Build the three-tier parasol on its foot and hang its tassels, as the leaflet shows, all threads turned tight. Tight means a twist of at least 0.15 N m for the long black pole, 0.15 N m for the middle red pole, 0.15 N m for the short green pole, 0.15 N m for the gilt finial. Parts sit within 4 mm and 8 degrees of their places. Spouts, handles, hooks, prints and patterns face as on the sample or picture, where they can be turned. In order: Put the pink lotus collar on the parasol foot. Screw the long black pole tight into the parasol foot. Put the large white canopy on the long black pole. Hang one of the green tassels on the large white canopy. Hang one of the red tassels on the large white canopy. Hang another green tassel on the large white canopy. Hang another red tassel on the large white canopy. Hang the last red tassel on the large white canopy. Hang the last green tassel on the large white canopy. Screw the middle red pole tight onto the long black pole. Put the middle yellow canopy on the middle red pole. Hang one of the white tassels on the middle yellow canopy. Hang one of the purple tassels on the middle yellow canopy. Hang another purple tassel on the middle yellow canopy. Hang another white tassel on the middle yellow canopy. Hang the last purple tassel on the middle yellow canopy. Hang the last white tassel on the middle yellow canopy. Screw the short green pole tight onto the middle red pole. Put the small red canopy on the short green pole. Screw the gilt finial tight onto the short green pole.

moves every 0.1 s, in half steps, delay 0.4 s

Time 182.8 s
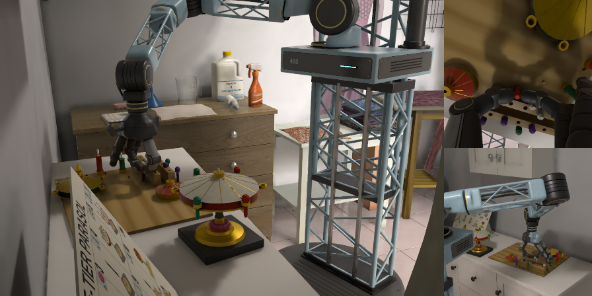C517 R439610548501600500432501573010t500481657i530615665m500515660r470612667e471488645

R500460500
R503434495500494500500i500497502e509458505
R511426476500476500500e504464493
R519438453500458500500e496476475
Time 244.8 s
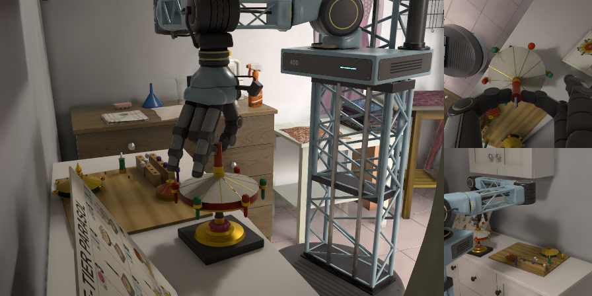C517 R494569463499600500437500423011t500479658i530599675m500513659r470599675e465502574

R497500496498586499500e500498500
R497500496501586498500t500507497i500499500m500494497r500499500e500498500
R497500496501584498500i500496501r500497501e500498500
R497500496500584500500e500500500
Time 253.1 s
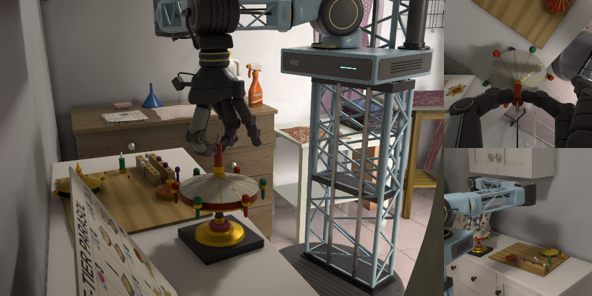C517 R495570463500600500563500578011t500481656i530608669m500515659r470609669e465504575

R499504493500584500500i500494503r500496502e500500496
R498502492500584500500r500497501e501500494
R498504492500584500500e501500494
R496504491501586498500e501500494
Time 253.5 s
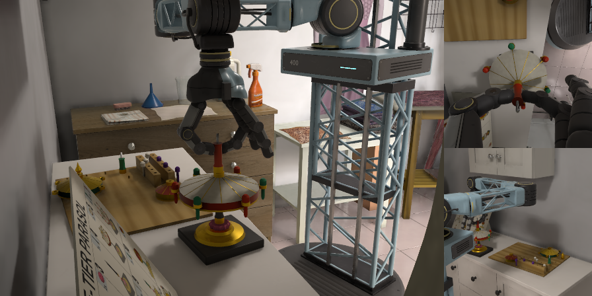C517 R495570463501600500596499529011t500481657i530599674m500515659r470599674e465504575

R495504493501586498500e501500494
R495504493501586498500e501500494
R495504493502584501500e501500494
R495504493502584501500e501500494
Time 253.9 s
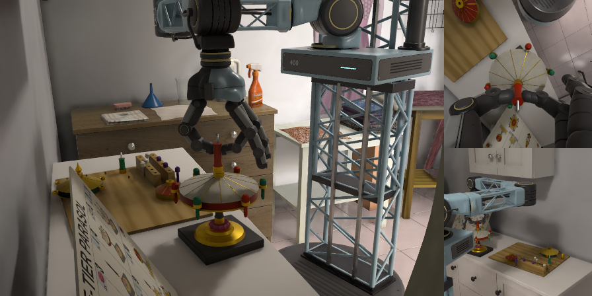C517 R496570463500600499596500470011t500481656i530595676m500515659r470595676e465504575

R494504494501586498500e500502496
R493504496501586498500e499502497
R493504496501586498500e499502497
R492504498500584500500e499502497
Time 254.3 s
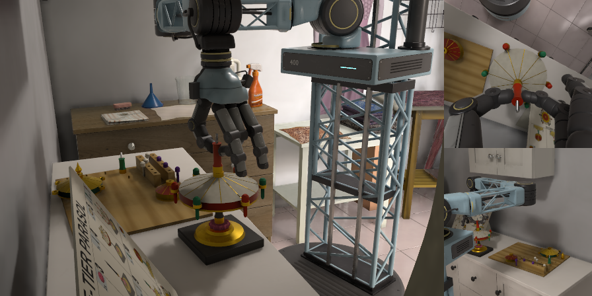C517 R496570463500600500557500418011t500481656i530595676m500515659r470595676e465504574

R490504497500584500500
R489504499501586498500e499502502
R489504499501586498500e499506502
R490504501501586498500e498508504
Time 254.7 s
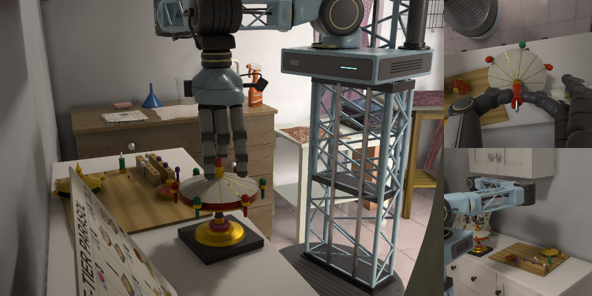C517 R496570462500600500508500400011t500480656i530595676m500514659r470595676e465504574

R490504501500586500500e498502504
R490504501500586500500e498502504
R492502502498584499500e499500506
R492504502499584497500e498502508
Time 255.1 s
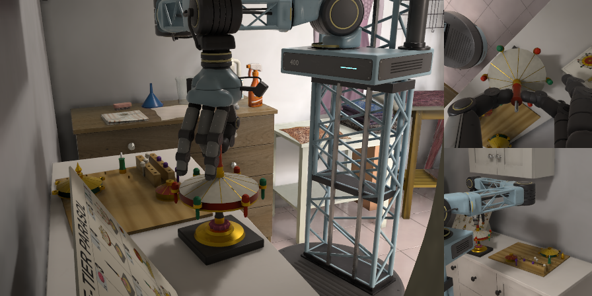C517 R495570462499600500444500417011t500480657i530595676m500514659r470595676e466504574

R493504505499584497500e499502506
R493504505501586498500e498504504
R495504504500586500500e498504504
R495504504500586500500
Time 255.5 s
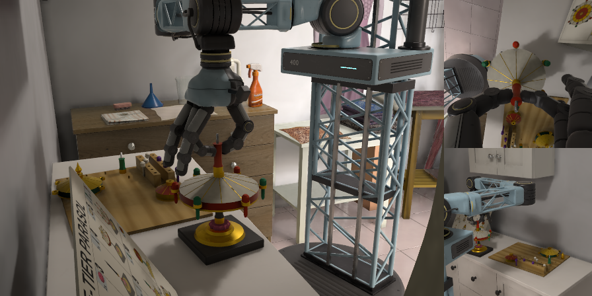C517 R495570462499600500410499456011t500480657i530595676m500513659r470595676e465503574

R495504504500584500500e498502504
R495504504501580498500
R498504504499552497500
hold
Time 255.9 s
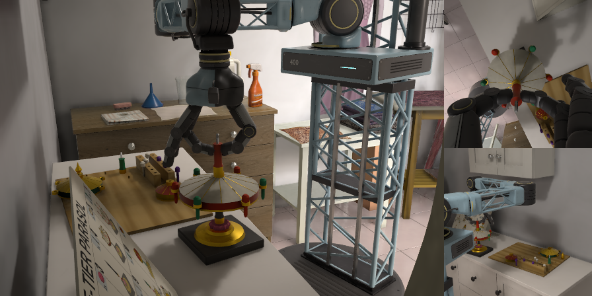C517 R495570462499600500401499514011t500479657i530595676m500513659r470595676e465503574

R497504501500504500500
hold
hold
R498500504t500504499m500495498
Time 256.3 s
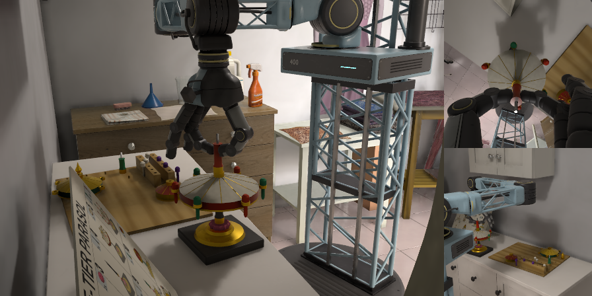C517 R494570463500600500417500556011t500479657i530595676m500513659r470595676e465503574

R499496502t500499500m500499500
R499496502500498500500m500501500e500504500
R499498502500488500500e500506500
R499498502500464500500t500500499m500501499
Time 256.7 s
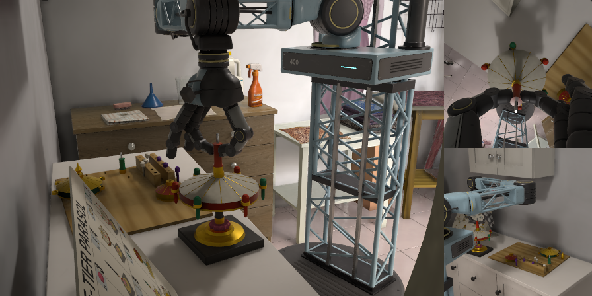C517 R494570463500600500418500557011t500479657i530595676m500513659r470595676e465502574

R498498499500438500500t500499499m500501499e500500500
R498498499498422499500t500496500i500502499m500505500r500502499e500504500
R498500499498416499500t500495500i500515492m500507500r500514492e499510502
R500500500499416502500i500520489m500507501r500520489
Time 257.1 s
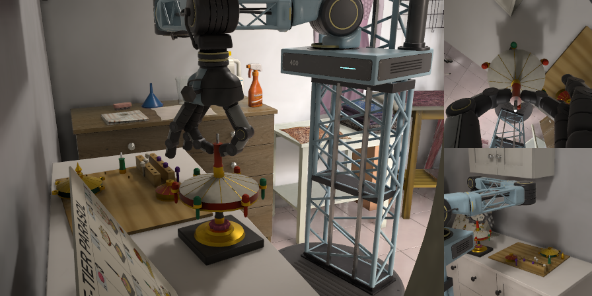C517 R494570463500600501414500552014t500477657i530595676m500515660r470595676e465503574

R502502501499416502500i500520488r500518489e500502500
R501500498500416500500t500500501i500515489r500513491
R501500498500416500500t500502501i500510492r500511492e499508497
R501498498500416500500t500503500r500508494
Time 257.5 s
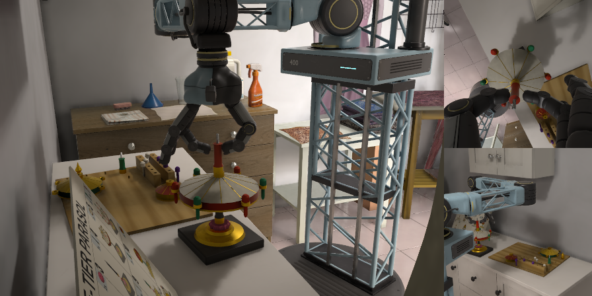C517 R494569462500600500400500500024t500473657i530603672m500520659r470603672e465503574

R503502499500416500500t500503500i500503497e499508502
R500500500500416500500i500502498r500501499
R500500500500416500500e500502500
R500498500500418500500e500500500
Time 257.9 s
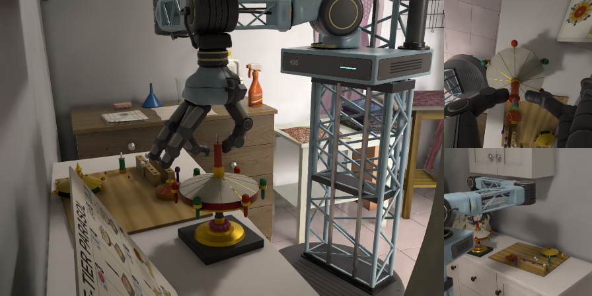C517 R494570462500600500417500444027t500473658i530622659m500523660r470622659e465503574

R503500499500418500500r500503497e499508502
R503498499499416502500
R502500501499416502500e500498500
R502500501500416500500e500504500
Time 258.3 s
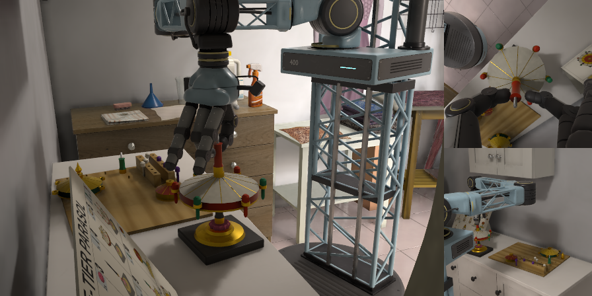C517 R494570462500600500463500407025t500475658i530624657m500523660r470622659e465503574

R500502500500416500500e498510499
R500500500500416500500
R502498501500416500500e498500499
R502498501500416500500
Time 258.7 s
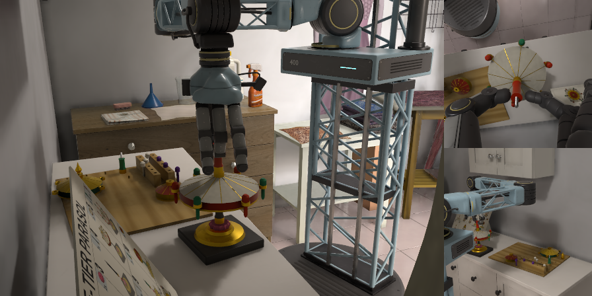C517 R495570462500600500521500402025t500475658i530624657m500523660r470622659e465503574

R502500501500416500500e499504502
R501500503499416502500e500502500
R501500503499416502500e500504500
R499500502500418500500e500500500
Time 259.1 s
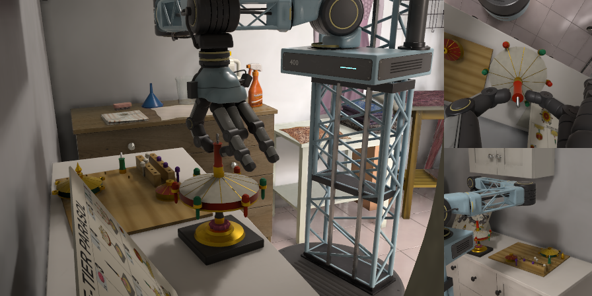C517 R495570462500600500572499431025t500475658i530624657m500523660r470622659e465504574

R499500502500418500500e500502500
R499500502500416500500e500502500
R499500502499416502500e500500500
R500498500499416502500e500498500
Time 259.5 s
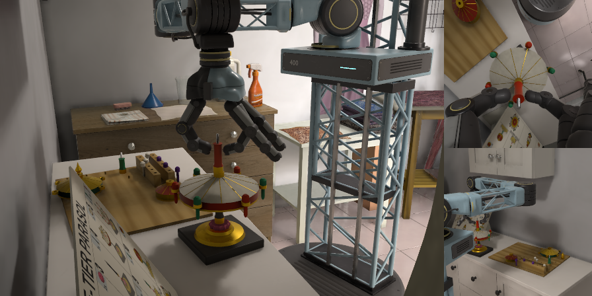C517 R495570463500600500599500484025t500475658i530624657m500523660r470622659e465504574

R500500500500416500500e500500500
R499500502500416500500e500500500
R499500502500416500500e500500500
R499500502499416502500e498500499
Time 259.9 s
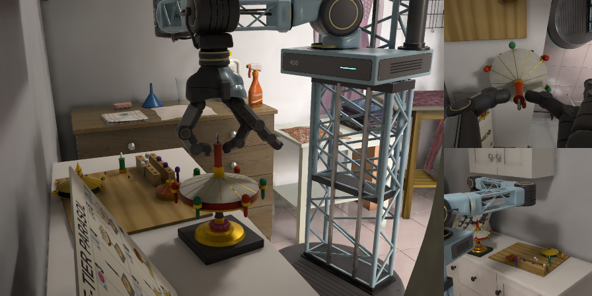C517 R495570463500600500591500542025t500475658i530624657m500523660r470622659e465504575

R500500500499416502500e500500500
R499500502500418500500e500502500
R499500502500422500500
R498500499500450500500e499498502
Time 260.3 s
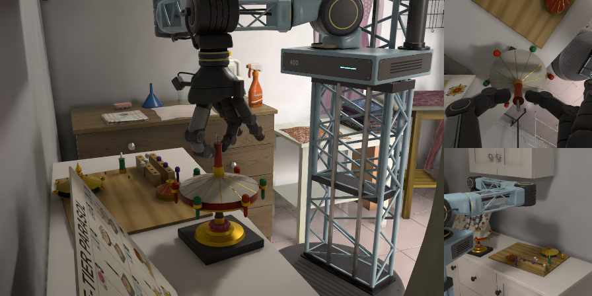C517 R495570463501600500552500586025t500475658i530624657m500523660r470622659e465504575

R500500500500480500500
hold
hold
Rt500502500m500499500r500502498
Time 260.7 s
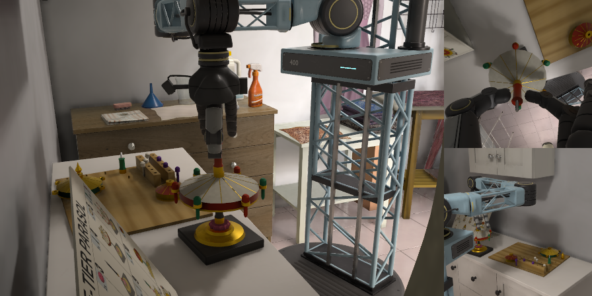C517 R495570463500600500498500600025t500475658i530624657m500523660r470622659e465504575

R500500500500502500500t500505500m500495500
R500500500500504500500
Rt500504500m500495500r500503497
R500500500500504500500t500503500m500495500
Rt500498500m500495500
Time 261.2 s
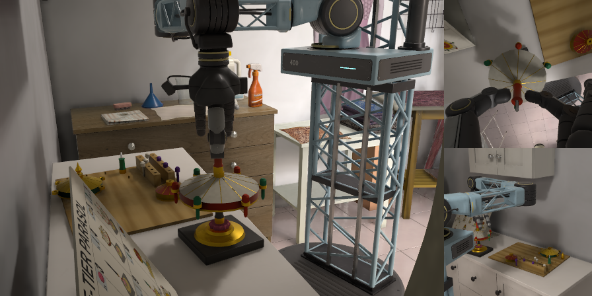C517 R495570463500600500495500600023t500476658i530624657m500522660r470622660e465504575

R500502500500502500500t500499500m500499500
R500504500500508500500t500502498i500498502m500496497r500502498
R501506498500530500500t500506497i500494505m500492495r500499501e499506497
R501504498500556500500t500507496i500493506m500489494r500495504e501508498
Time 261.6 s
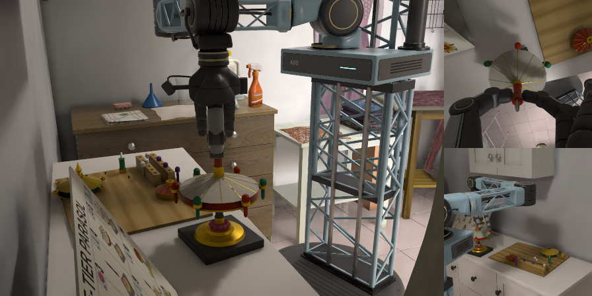C517 R495570463500600500498500600014t500480658i530624657m500516660r470621660e465504575

R503502499500574500500i500492506r500493506e500504500
R503502499500582500500t500506497i500492506m500489495r500492506e500500500
R502502496500584500500t500506498i500492506r500493505e500500500
R502502496500586500500i500492505e500500496
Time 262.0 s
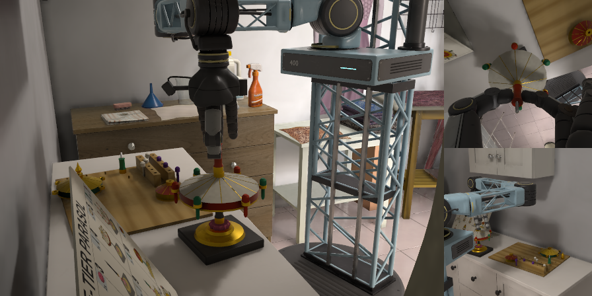C517 R495570463500600500511500599011t500480657i530621660m500515658r470619662e465504575

R502502496500586500500i500492505r500499501e498500495
R502502496500584500500i500492505e500502496
R501502494501584498500i500492505e502504492
R501502494501584498500i500492504e502506492
